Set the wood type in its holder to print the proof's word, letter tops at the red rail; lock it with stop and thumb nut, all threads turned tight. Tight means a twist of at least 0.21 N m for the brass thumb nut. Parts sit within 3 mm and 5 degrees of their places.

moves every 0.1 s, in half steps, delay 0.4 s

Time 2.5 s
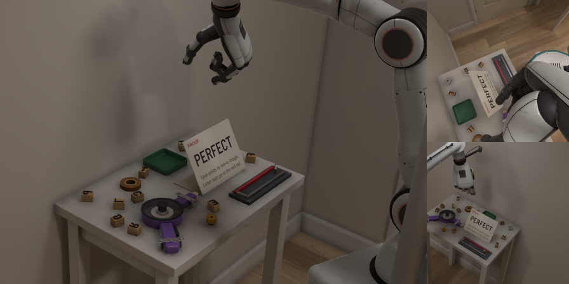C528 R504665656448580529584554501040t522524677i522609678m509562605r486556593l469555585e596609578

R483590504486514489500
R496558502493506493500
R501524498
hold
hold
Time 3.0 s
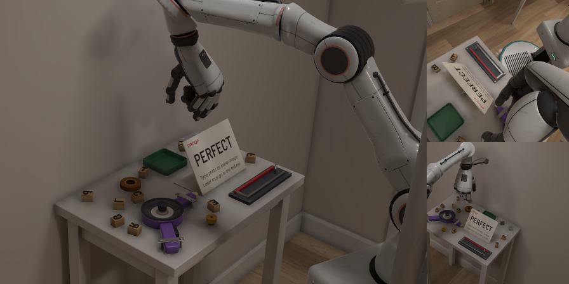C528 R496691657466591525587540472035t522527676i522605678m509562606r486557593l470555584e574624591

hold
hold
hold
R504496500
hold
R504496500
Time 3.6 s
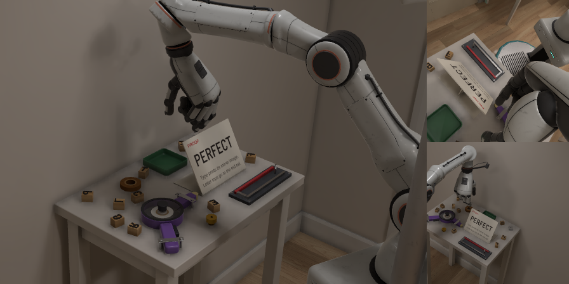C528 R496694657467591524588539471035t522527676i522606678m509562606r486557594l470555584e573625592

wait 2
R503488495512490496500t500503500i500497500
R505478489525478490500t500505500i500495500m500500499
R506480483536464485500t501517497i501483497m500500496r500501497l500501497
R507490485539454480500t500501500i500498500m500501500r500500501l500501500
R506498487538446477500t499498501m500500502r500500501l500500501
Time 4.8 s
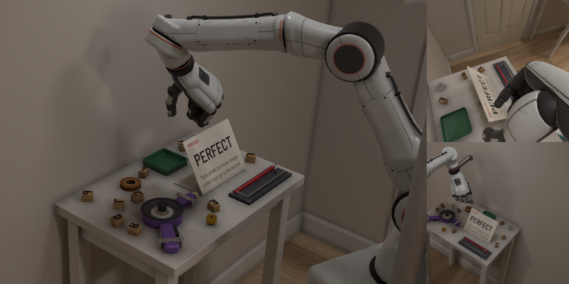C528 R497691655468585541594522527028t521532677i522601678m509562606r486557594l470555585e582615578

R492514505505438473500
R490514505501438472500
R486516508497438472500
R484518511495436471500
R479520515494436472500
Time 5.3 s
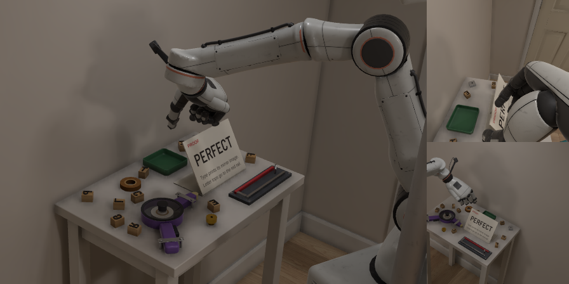C528 R495694654467589532564496577030t521531677i521602678m509562606r486557594l470555585e591610572

R476522516494438472500
R473522516494438475500
R470524517495438478500
R472524518496440481500
R471524520499442483500
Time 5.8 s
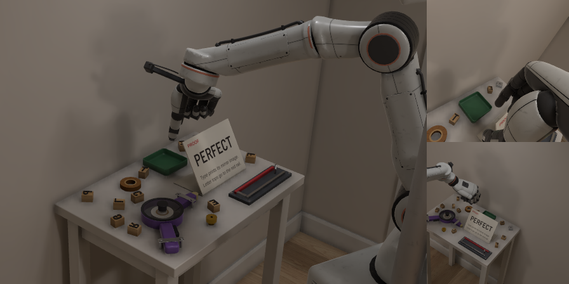C528 R490701656482598511508490599030t521531677i521602678m509562606r486557594l470555585e593609575

R473524521501444487500
R472526518502446489500
R474528519503448492500
R475528517506450494500
R474530519508452498500
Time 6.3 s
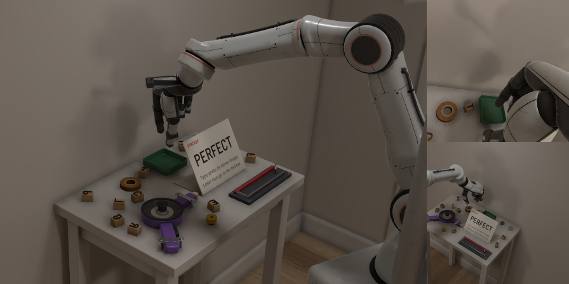C528 R482709660500600502452498588030t521531677i521602678m509562606r486557594l470555585e587613582

R472534518508454498500
R475542517510456499500
R478550517510458499500
R483556513508468498500
R486558510506478499500
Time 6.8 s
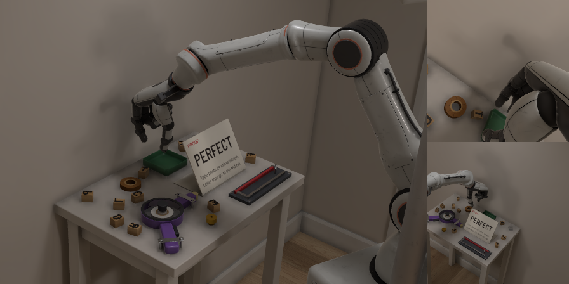C528 R475718665507599509417500556030t521531677i521602678m509562606r486557594l470555585e581619590

R494538506502488501500
hold
hold
hold
hold
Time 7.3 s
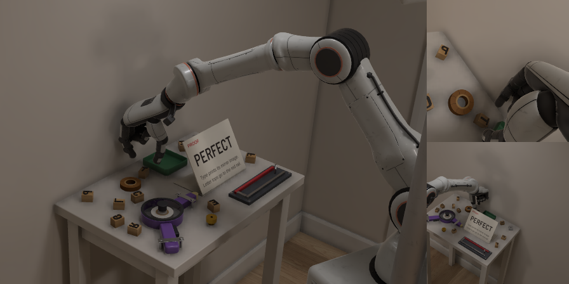C528 R469732669506598517405501531030t521531677i521602678m509562606r486557594l470555585e575626597

hold
R500512500500498500500t500506500i500494500
R499526502500496500500t500512500i500489500
R500536504t500512500i500488500
R501532506t500511500i500487500
R503522502t500511500i501489500
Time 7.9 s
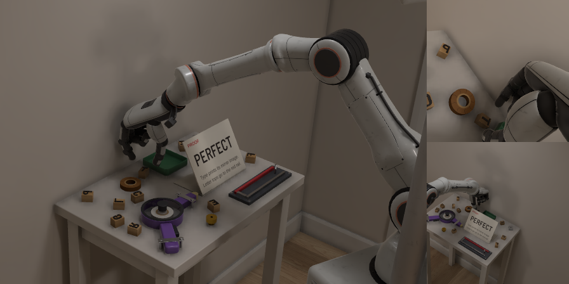C528 R469732669505598517405500531029t521531677i521602678m509562606r486557594l470555585e575627597

R503512502t500503499i500496499m500500499r500500499l500500499
R503504499t501507498i501493498m500500496r500500497l501501497
R503502499t501510496i502489496m500499495r500500496l501501496
Rt501511497m500500495r500500496l501501496
Rm500500495r500500496l501501496
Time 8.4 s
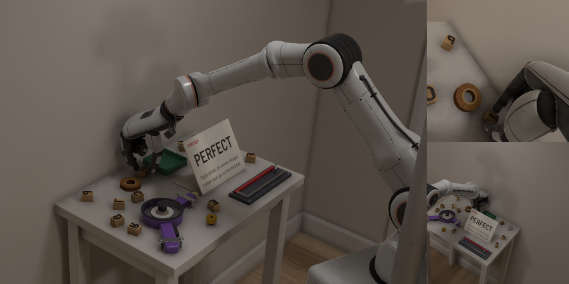C528 R469740670505599516404500530005t521547677i522585679m509562605r486557594l470555585e573630599

Rm500500496r500500496
Rm500500496r500501496l500501497
R503490499m500500496r500501496l500501497
R506456499503498502500
R509414496506496506500m500500496r499501496l500501497
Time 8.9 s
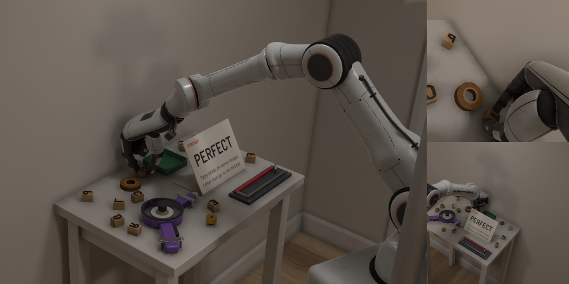C528 R469740670505599516404500530004t521548676i523584678m509562599r486557588l470557579e573630599

R521384492506490509500
R534378491506480506500t502511497m500500496r499501497l500501497
R547388490503472502500
R556408486502466501500m500501497r500502498
R563432486502462501500
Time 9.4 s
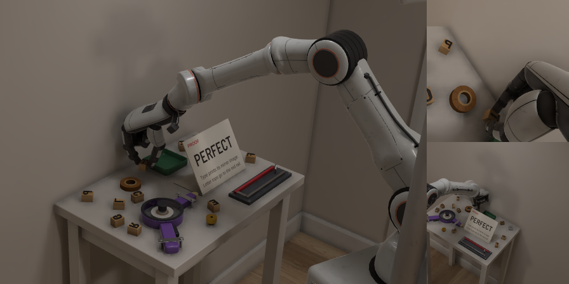C528 R470728670501598520404496527004t521548676i523584678m509562593r486558582l469559574e580622595

R567448483501460503500
R571464481501458506500
R577476480503458507500
R585490478505458508500
R593502476505458508500
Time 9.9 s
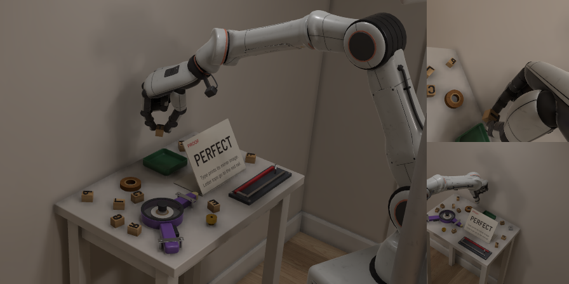C528 R483703666491597524400492497005t522548676i523584678m509563589r486560580l469559572e595612589

R605518472506458509500
R612534469507458504500
R615554469506458494500
R607570469502462485500
R594584472499466476500
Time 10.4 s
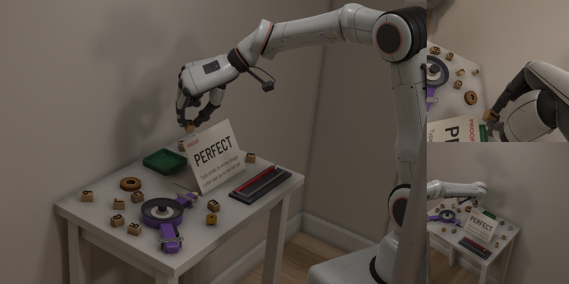C528 R504700660474593524410485459005t522548676i523584678m509563589r486560579l469559572e608607584

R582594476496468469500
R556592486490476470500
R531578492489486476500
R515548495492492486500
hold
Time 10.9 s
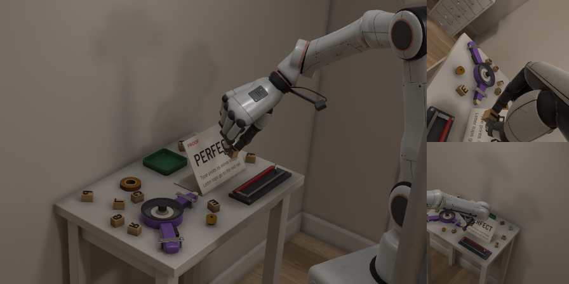C528 R532717652473594519430495429005t522548676i523584678m509563589r486560579l469559572e610608588

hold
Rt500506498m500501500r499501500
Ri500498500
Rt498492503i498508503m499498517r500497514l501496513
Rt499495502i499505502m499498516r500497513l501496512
